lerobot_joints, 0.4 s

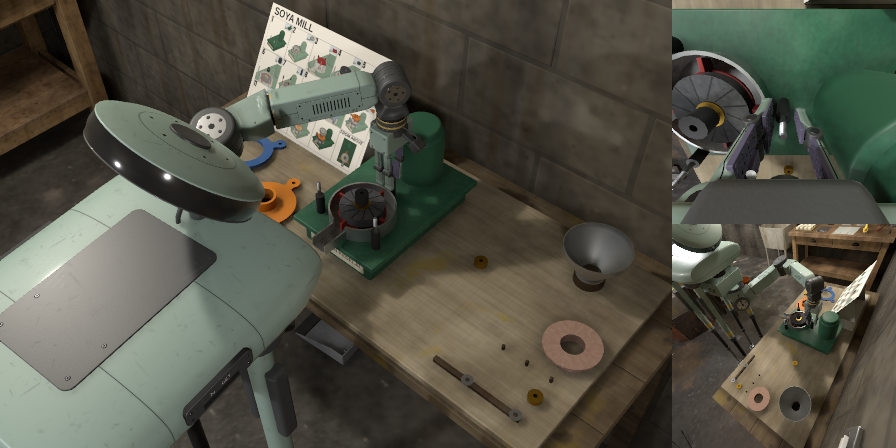R joints -59 109 82 99 70 95 54, 718 53 146, 0 0 -100, 99 -12 0, 27. Torso joints 588. Base. Camera -303 -647 1285, 53 45 -72, 61 -79 -5
{"j1.pos": -58.6, "j2.pos": 109.0, "j3.pos": 81.6, "j4.pos": 98.8, "j5.pos": 69.9, "j6.pos": 94.9, "j7.pos": 54.4, "grip.pos": 23, "t1.pos": 588.4, "forward.pos": 0.0, "left.pos": 0.0, "turn_left.pos": 0.0}

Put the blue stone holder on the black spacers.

{"j1.pos": -58.5, "j2.pos": 109.8, "j3.pos": 80.7, "j4.pos": 98.0, "j5.pos": 69.0, "j6.pos": 95.9, "j7.pos": 54.7, "grip.pos": 23, "t1.pos": 588.4, "forward.pos": 0.1, "left.pos": 0.0, "turn_left.pos": 0.0}
